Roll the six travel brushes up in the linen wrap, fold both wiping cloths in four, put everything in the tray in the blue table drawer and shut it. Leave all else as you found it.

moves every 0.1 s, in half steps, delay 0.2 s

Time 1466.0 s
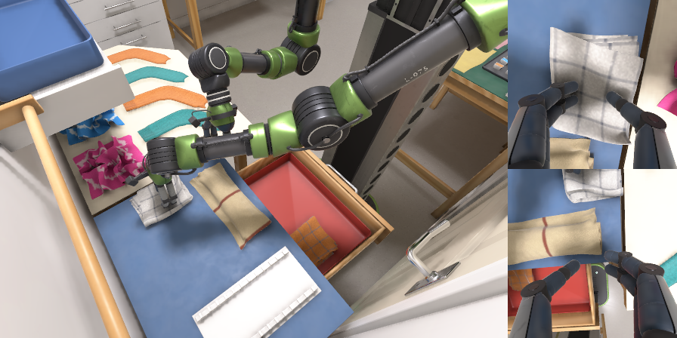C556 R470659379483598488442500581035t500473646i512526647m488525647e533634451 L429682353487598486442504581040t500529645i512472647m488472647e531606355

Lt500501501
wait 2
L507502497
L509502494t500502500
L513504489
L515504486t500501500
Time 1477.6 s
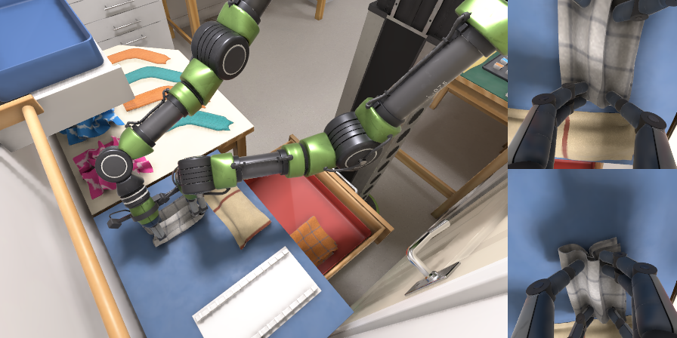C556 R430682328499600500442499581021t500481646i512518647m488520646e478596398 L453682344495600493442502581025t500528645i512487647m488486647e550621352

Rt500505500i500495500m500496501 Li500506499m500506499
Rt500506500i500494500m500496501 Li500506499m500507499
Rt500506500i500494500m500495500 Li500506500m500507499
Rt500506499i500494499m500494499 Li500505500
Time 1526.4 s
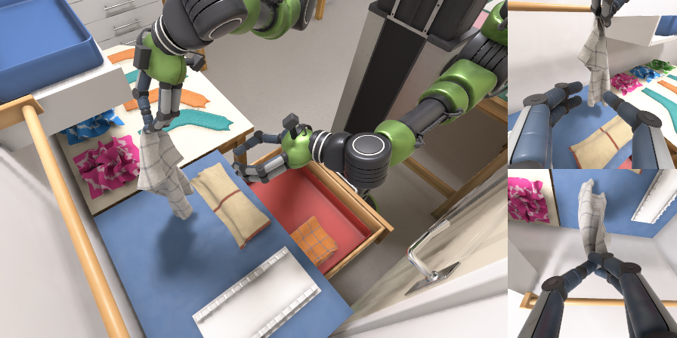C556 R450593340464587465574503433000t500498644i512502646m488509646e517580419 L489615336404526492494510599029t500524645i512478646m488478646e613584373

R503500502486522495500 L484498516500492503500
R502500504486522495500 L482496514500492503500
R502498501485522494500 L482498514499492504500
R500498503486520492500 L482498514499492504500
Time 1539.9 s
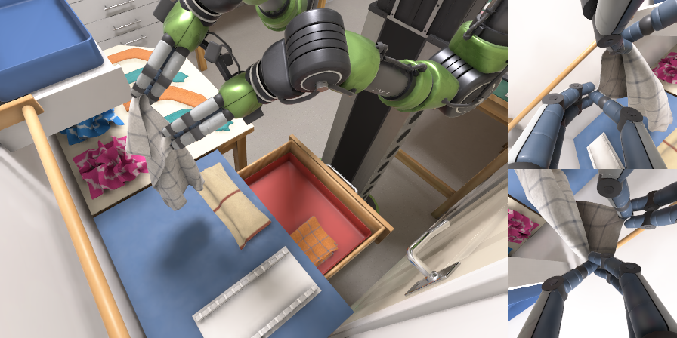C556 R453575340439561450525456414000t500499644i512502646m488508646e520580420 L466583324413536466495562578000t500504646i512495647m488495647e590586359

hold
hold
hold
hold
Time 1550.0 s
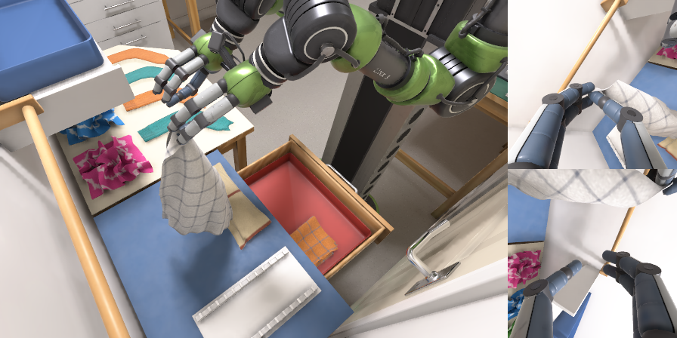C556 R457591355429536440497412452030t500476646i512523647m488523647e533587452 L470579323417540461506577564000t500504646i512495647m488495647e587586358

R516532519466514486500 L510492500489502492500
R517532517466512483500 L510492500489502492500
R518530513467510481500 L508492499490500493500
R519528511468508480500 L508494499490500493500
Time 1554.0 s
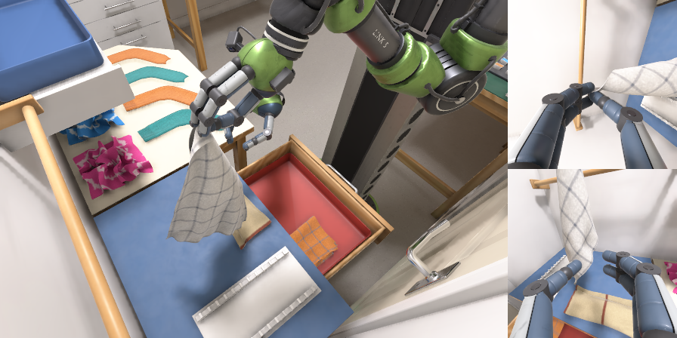C556 R488625357447520417416500554030t500476646i512523647m488523647e552581475 L479574322426542447534591524000t500504646i512495647m488495647e583586359

hold
hold
hold
hold
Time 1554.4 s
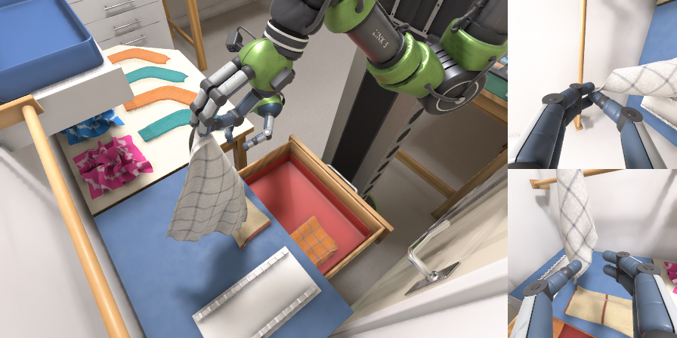C556 R488625357447520417416500554030t500476646i512523647m488523647e552581475 L479574322426542447534591524000t500504646i512495647m488495647e583586359

hold
hold
hold
hold
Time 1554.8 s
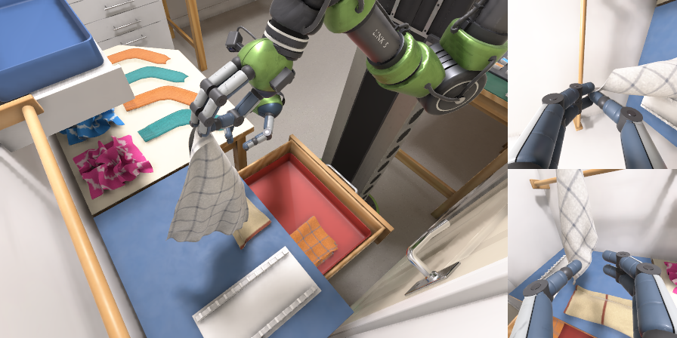C556 R488625357447520417416500554030t500476646i512523647m488523647e552581475 L479574322426542447534591524000t500504646i512495647m488495647e583586359

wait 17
R502498501 L502498501500504500500
R500498503500498500500 L502498501498508499500
R498498503 L501500498497514500500
R497498505500496500500 L501500498497518500500
R497498505500496500500 L501500498497522500500
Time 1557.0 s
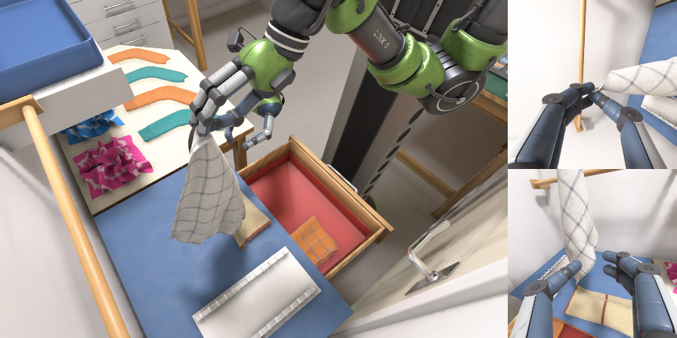C556 R487625357448520417415500553030t500476646i512523647m488523647e552581475 L479574322424541450535591522000t500504646i512495647m488495647e584586359

R495498507500494500500 L501500498494524501500
R495498507 L500500500494526501500
R495498507500496500500 L498500499494526501500
R495500507502496501500 L498500499496526502500
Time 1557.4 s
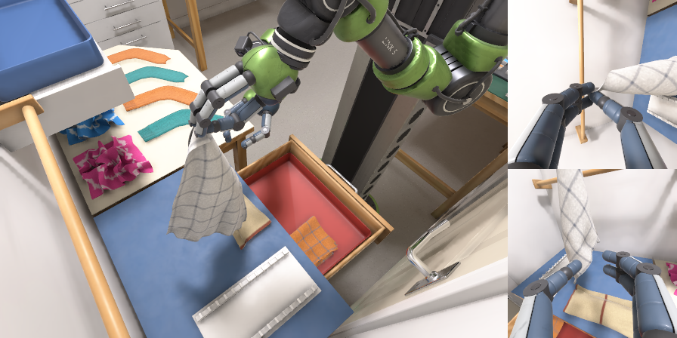C556 R486625358450520416414500551030t500476646i512523647m488523647e553582474 L479575321418540459537592516000t500504646i512495647m488495647e586586359

R493500507502494501500 L498502499497526500500
R494498505 L498502499497526500500
R495498507500496500500 L500500497494526501500
R495498507500496500500 L500500497494526501500
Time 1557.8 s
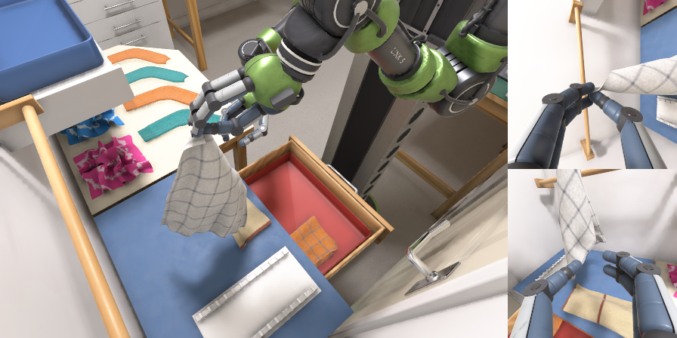C556 R485625359453521414412500548030t500476646i512523647m488523647e553582472 L478575321412539472539592507000t500504646i512495647m488495647e587586358

R494500508500494500500 L498500499494526501500
R495500507 L498500499496526499500
R495500507500496500500 L498500499497526500500
R495498507500496500500 L498500499497526500500
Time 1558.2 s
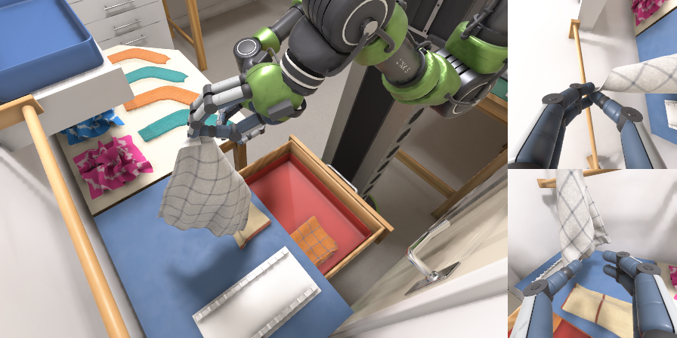C556 R484625360455521413411500546030t500476646i512523647m488523647e554582470 L477575321409538486539592498000t500504646i512495647m488495647e587586357

R494498508500494500500 L498500499494526501500
R494498508 L498498499494526501500
R495498507500496500500 L498498499494526501500
R494498505500496500500 L498500499494526498500
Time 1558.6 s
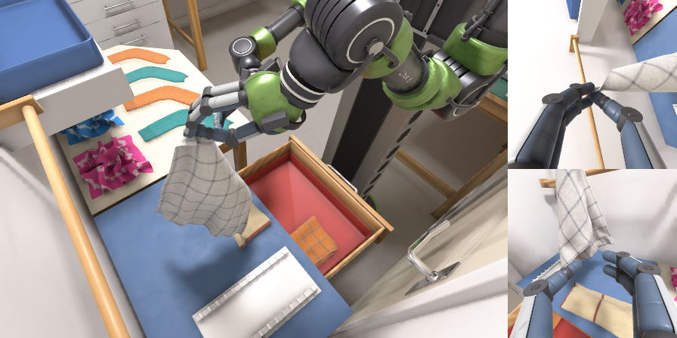C556 R483625361458521412410500543030t500476646i512523647m488523647e554583468 L476575321407538500538592489000t500504646i512495647m488495647e585586356

R494500505500494500500 L497500498494526498500
R494500505 L496500499492526497500
R495500507500496500500 L496500499492524497500
R495498507500496500500 L497498500491524499500
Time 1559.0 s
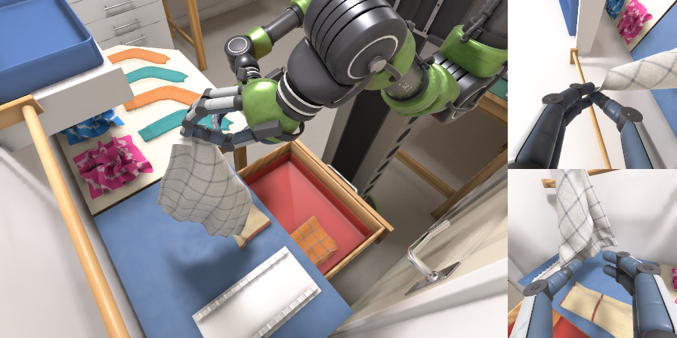C556 R481625362461521410408500540030t500476646i512523647m488523647e553583466 L475576321409539514536591480000t500504646i512495647m488495647e583585353

R495498507499496502500 L499500502492524497500
R497498505499496502500 L500500500494516498500
R500498503500498500500
hold
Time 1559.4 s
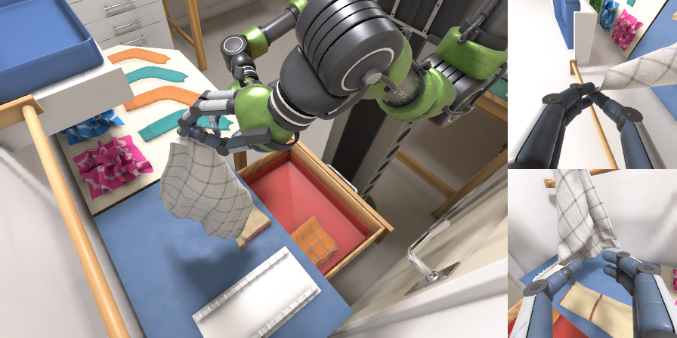C556 R480625363463520409407500538030t500476646i512523647m488523647e553583464 L474576321413541526533589470000t500504646i512495647m488495647e579584350

hold
hold
R498500503500498500500 L500498503496510499500
R497500505 L497498500492518497500
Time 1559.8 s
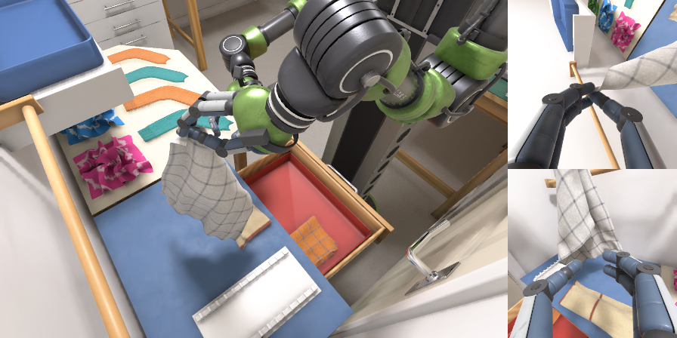C556 R480625363463521409407500537030t500476646i512523647m488523647e553583464 L474576321413542527533589469000t500504646i512495647m488495647e578584350

R494498505500496500500 L496498499491522496500
R495498507500496500500 L496498499489524495500
R494498505500494500500 L496500502489524495500
R495500507 L496498502488524496500
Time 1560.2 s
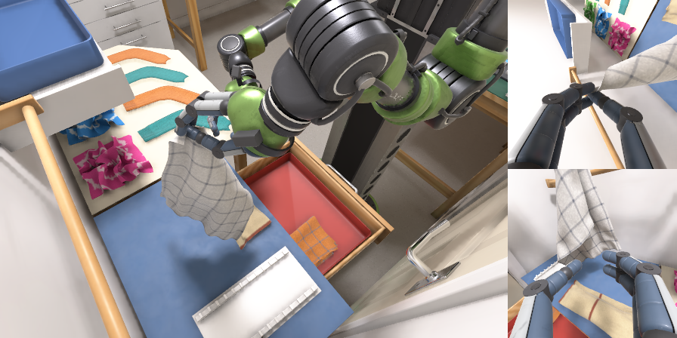C556 R479624363465521409407500536030t500476646i512523647m488523647e552584463 L474576321417544534531587462000t500504646i512495647m488495647e576583348

R495500507500496500500 L496498502486522495500
R495498507500496500500 L496498502486522495500
R495498507500496500500 L496498502486522495500
R495498507500496500500 L496498502487522494500
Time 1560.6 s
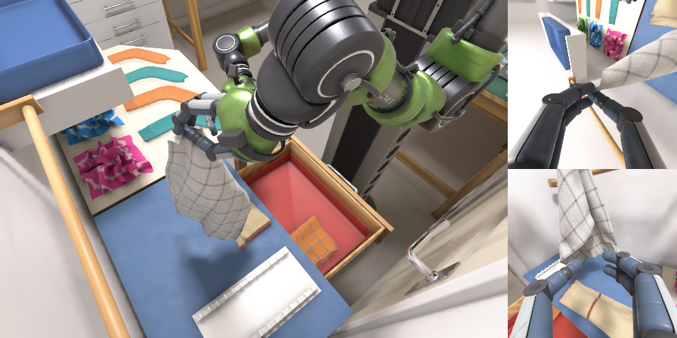C556 R478625364468521408406500533030t500476646i512523647m488523647e551584461 L473576321425551542527582449000t500504646i512495647m488495647e571581345

R497500505500496500500 L496498502487522494500
R495500507500496500500 L496498502486522495500
R495500507500496500500 L496500502486522495500
R495498507500496500500 L496498502486522495500
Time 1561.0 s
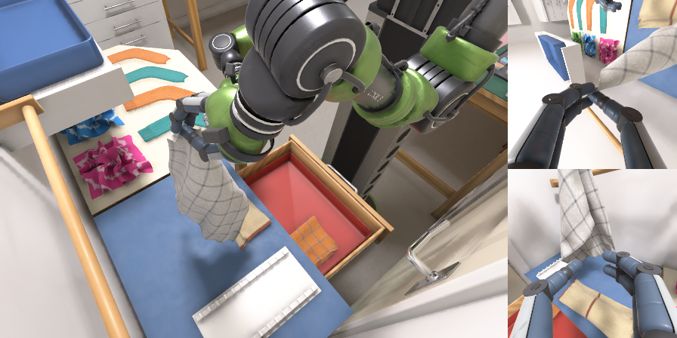C556 R477625365470521407405500530030t500476646i512523647m488523647e550585460 L472576321433557548522577440000t500504646i512495647m488495647e566579342

R495498504499496502500 L496498502486522495500
R494498505500496500500 L495498504486522495500
R495498507500496500500 L495498504486522495500
R495498507502496501500 L495498504486522492500
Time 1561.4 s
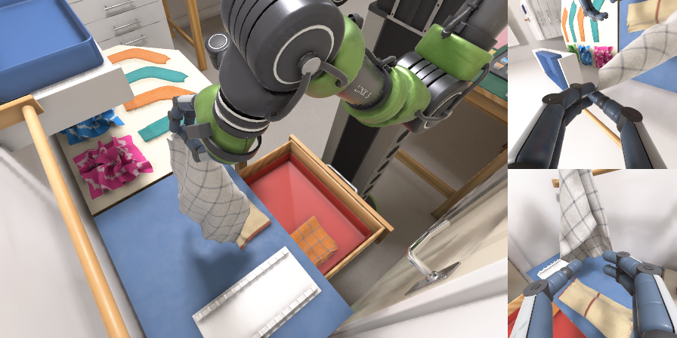C556 R476625366473520406404500528030t500476646i512523647m488523647e548585458 L471576322442563552515571431000t500504646i512495647m488495647e562577341

R497498505500494500500 L496498502486522492500
R495498507 L496498502486522495500
R495500507500496500500 L496500502486522495500
R495500507500496500500 L496498502486522495500
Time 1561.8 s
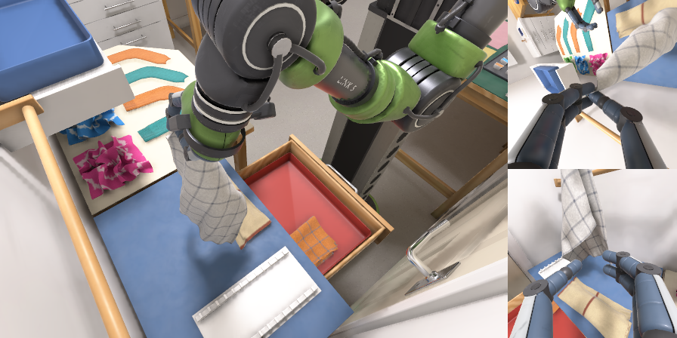C556 R475624367475521405403500525030t500476646i512523647m488523647e547585457 L470577322451569553509565424000t500504646i512495647m488495647e558576340

R497498505500496500500 L496498502486520495500
R497498505500496500500 L498498503489520495500
R498498503 L498498503491516496500
L498498503492512497500
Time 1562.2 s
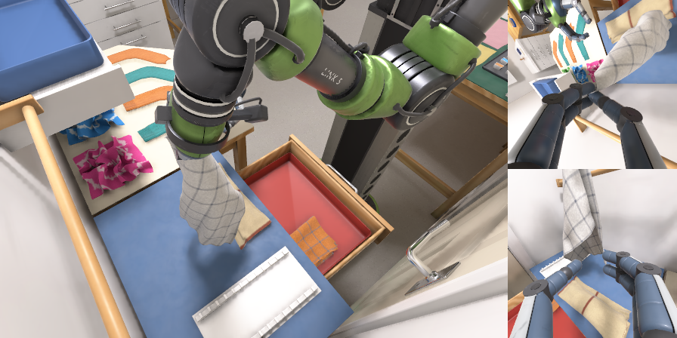C556 R474625368478521405403500523030t500476646i512523647m488523647e545586456 L469577322461575553500558418000t500504646i512495647m488495647e555574339

hold
L502498501
hold
hold
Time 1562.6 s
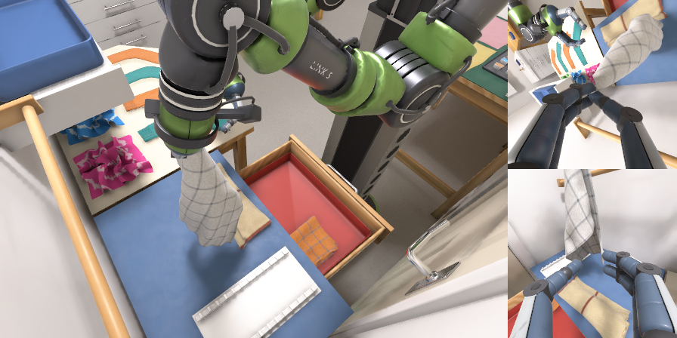C556 R473625368479521405402500522030t500476646i512523647m488523647e544586456 L468577322466578553496555416000t500504646i512495647m488495647e552572339

R502500501
hold
hold
R502498501
hold
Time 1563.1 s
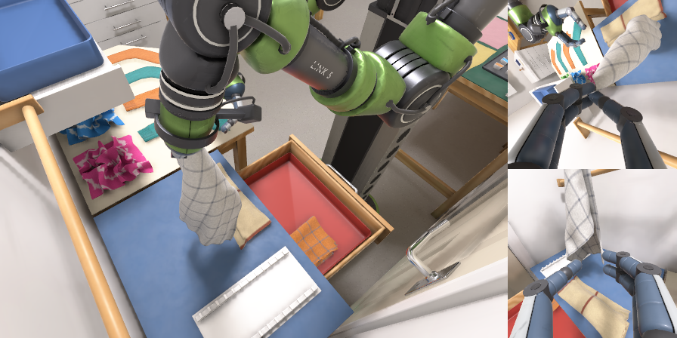C556 R473625368478521405402500522030t500476646i512523647m488523647e544586456 L468577322466578553496555416000t500504646i512495647m488495647e552572339

hold
hold
hold
hold
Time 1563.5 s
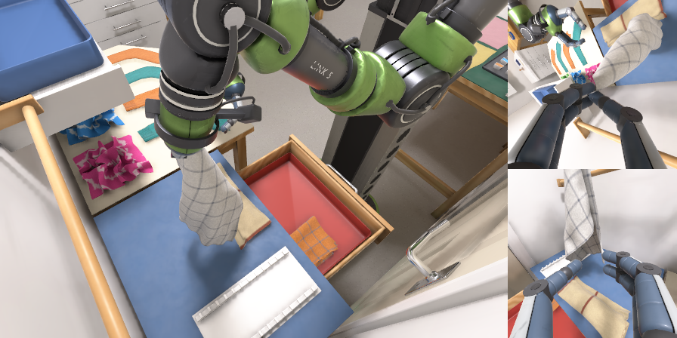C556 R473625368478521405402500522030t500476646i512523647m488523647e544586456 L468577322466578553496555416000t500504646i512495647m488495647e552572339

hold
hold
hold
hold
